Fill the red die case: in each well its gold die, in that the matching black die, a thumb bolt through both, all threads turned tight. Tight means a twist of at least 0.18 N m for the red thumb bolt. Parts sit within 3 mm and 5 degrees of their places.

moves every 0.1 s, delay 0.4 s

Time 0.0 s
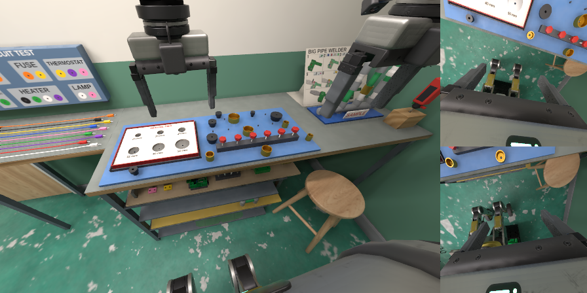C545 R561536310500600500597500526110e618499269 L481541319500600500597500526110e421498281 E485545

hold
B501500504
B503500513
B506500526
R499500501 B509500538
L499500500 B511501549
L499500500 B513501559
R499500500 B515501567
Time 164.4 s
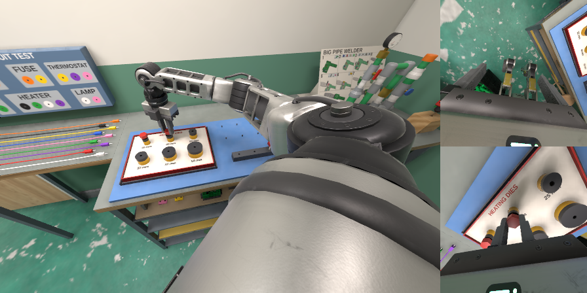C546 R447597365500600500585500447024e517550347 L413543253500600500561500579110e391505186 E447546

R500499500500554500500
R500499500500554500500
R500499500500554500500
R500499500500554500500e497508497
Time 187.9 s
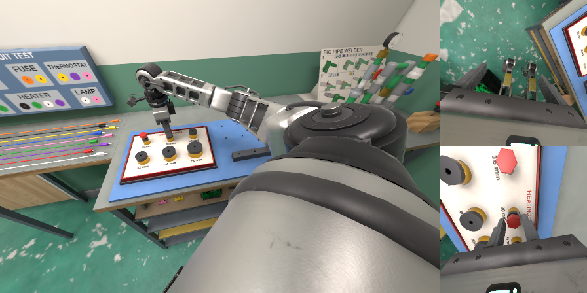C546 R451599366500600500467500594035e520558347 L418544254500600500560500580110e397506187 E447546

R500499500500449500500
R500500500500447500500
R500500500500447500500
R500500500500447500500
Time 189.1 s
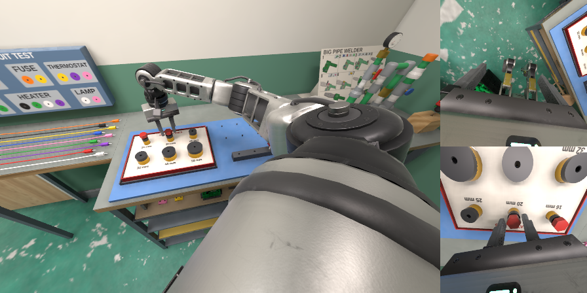C546 R451599366500600500417500444035e521553349 L418544254500600500560500580110e397506187 E447546

R500500500500447500500
R500500500500447500500
R500500500500446500500
R500499500499446500500
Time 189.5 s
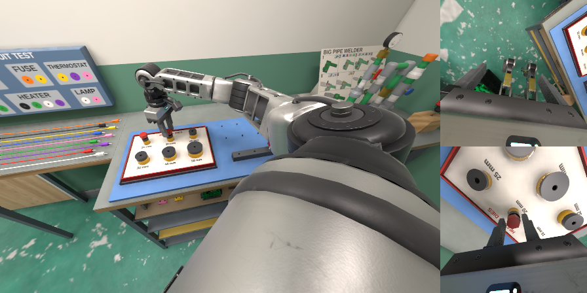C546 R451599366500600500493500400035e521550349 L418544254500600500560500580110e397506187 E447546

R500500500499447500500
R500500500500447500500
R500500500500447500500
R500500500500447500500
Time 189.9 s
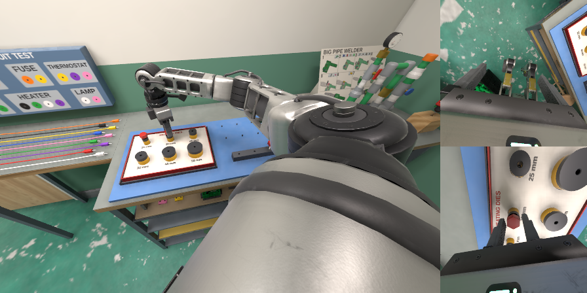C546 R451599366500600500568500427035e521549350 L418544254500600500560500580110e397506187 E447546

R500500500500447500500
R500500500500447500500
R500500500500447500500
R500500500500450500500
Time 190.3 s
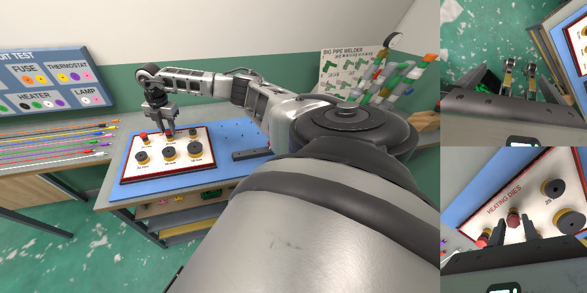C546 R451599366500600500600500498035e522547350 L418544254500600500560500580110e397506187 E447546

R500500500500469500500
R500500500500489500500
hold
hold
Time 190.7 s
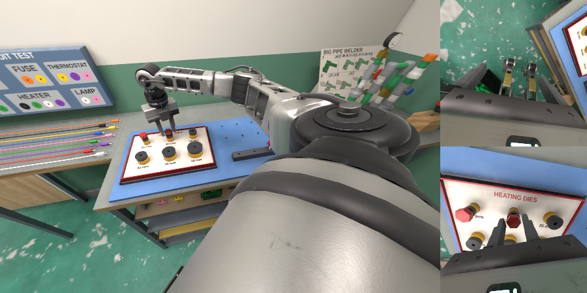C546 R451599366500600500572500569035e522546350 L418544254500600500560500580110e397506187 E447546

R500500500500501500465
hold
hold
hold
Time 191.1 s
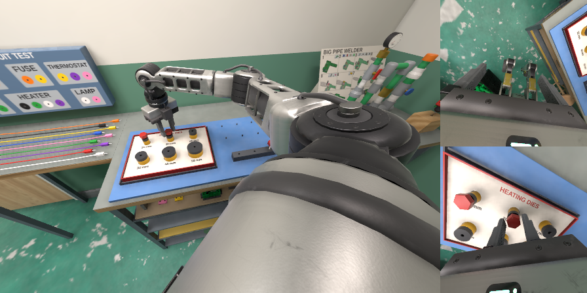C546 R451599366500600500565500576035e522546350 L418544254500600500560500580110e397506187 E447546

R500500500500503500500
R500500500500521500500
R500500500500541500500
R500500500500549500500
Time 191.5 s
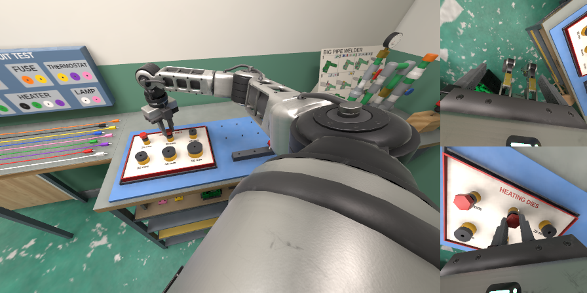C546 R451599366500600500566500575024e522546350 L418544254500600500560500580110e397506187 E447546

R500500500500550500500
R500500500500551500500
R500500500500551500500
R500500500500551500500
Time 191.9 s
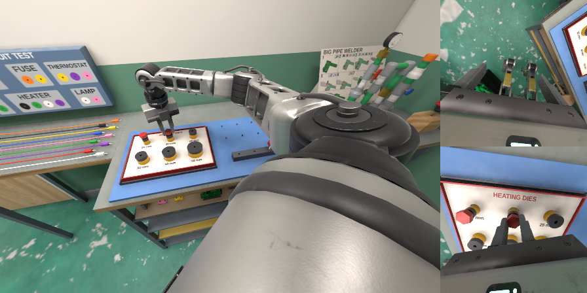C546 R451599366500600500590500543024e522546350 L418544254500600500560500580110e397506187 E447546

R500500500500551500500
R500500500500551500500
R500500500500551500500
R500500500500551500500
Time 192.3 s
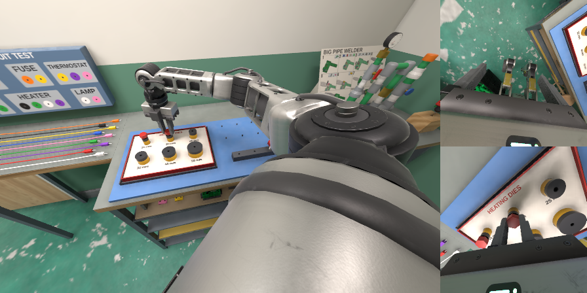C546 R451599366500600500595500468024e521548350 L418544254500600500560500580110e397506187 E447546

R501500500500550500500
R501500500500550500500
R501500500500551500500e500507498
R501500500500551500500
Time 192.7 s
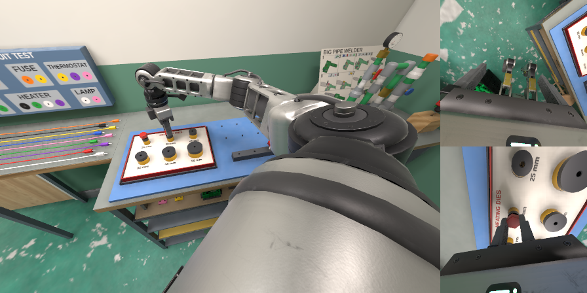C546 R451599366500600500537500407024e521549350 L418544254500600500560500580110e397506187 E447546

R501500500500551500500
R501500499500551500500
R501500499500551500500
R500500499500551500500
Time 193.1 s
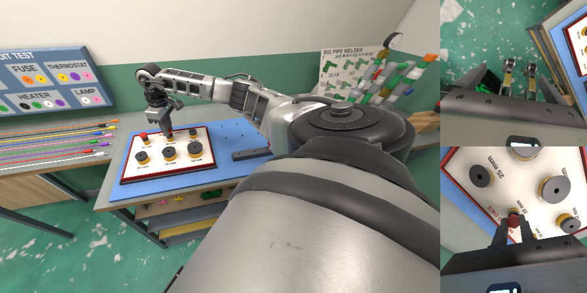C546 R451599366500600500472500404024e521551349 L418544254500600500560500580110e397506187 E447546

R500500499500551500500
R500500499500550500500
R500500499500550500500
R500500499500551500500
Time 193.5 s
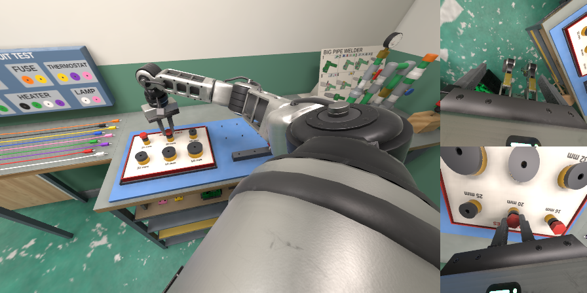C546 R451599366500600500408500460024e521554348 L418544254500600500560500580110e397506187 E447546

R500500499500551500500
R500500499500551500500
R500500499500547500500
R500500499500530500500
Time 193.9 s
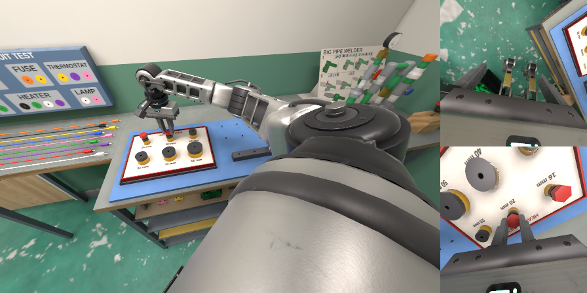C546 R451599366500600500406500534024e520556348 L418544254500600500560500580110e397506187 E447546

hold
hold
hold
R500500499500502500517
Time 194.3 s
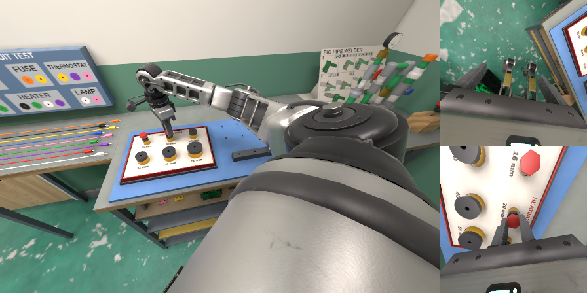C546 R451599366500600500442500581024e520557347 L418544254500600500560500580110e397506187 E447546

hold
R500500500
hold
R500500500500487500500
R500498500500465500500
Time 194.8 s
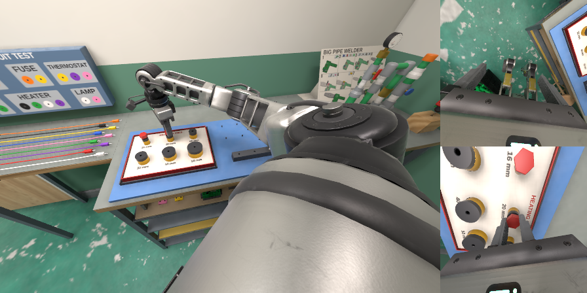C546 R451599366500600500446500584041e520558347 L418544254500600500560500580110e397506187 E447546

R500497500500451500500
R500498501500446500500
R500498500500445500500
R500498500500445500500
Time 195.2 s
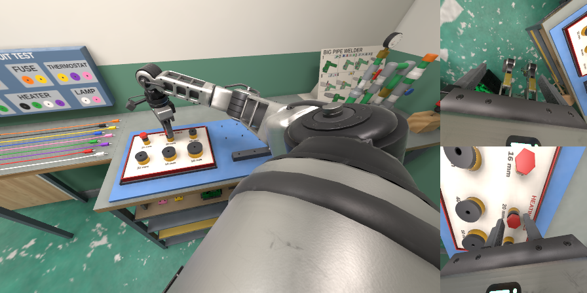C546 R451599366500600500434500575041e520557347 L418544254500600500560500580110e397506187 E447546

R499498500500445500500
R500498500500446500500
R500498500500446500500
R500498500500445500500
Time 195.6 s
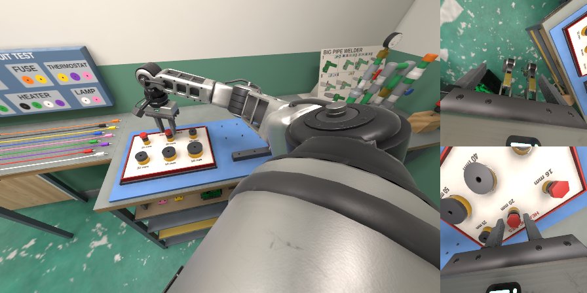C546 R452598366500600500401500514041e521554348 L418544254500600500560500580110e397506187 E447546

R502494500500455500500
R504485500500473500500
R513482498500485500500
R526483496500487500500
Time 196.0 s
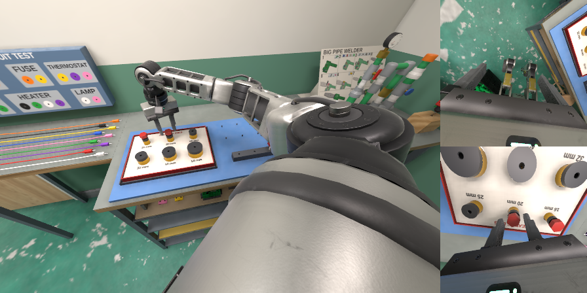C546 R451597366500600500430500429041e521551349 L418544254500600500560500580110e397506187 E447546

R538489494500487500500
R545495493500486500500
R548499493499486500500
R549500493499486500500
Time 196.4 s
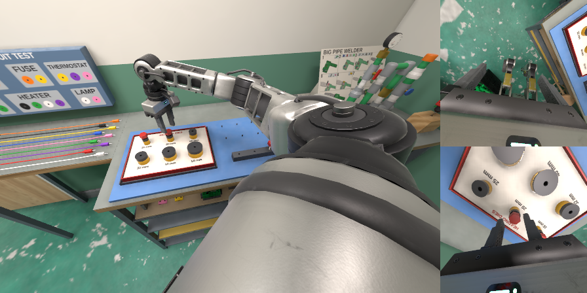C546 R455591366500600500463500407041e527548351 L418544254500600500560500580110e397506187 E447546

R549501493500486500500
R549502492500486499500
R549502492499486499500
R548501493499486500500
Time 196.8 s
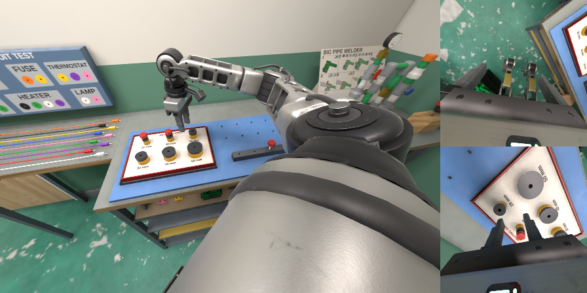C546 R475589362500600500483500401041e549545350 L418544254500600500560500580110e397506187 E447546

R548501493500486500500
R549502493500486500500
R549502493499486500500
R549501492499486499500
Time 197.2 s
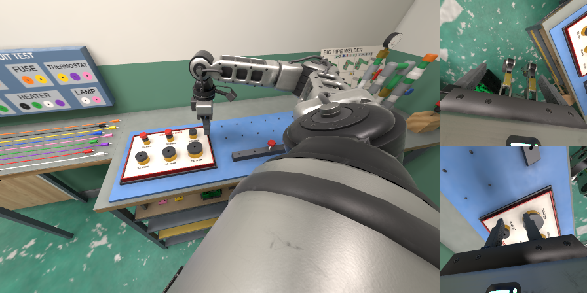C546 R494590359500600500503500400041e565539346 L418544254500600500560500580110e397506187 E447546

R549501492500486499500
R549502493500486500500
R547502493500486500500e521478462
R542501494500486500500
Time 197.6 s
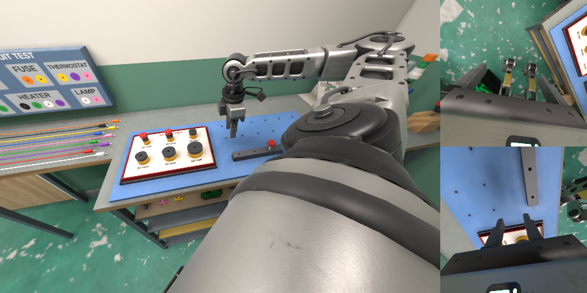C546 R516590356499600500524500403041e583524333 L418544254500600500560500580110e397506187 E447546

R535501495500485500500
R528501496500485499500
R520500497500487499500
R514500498499490500500
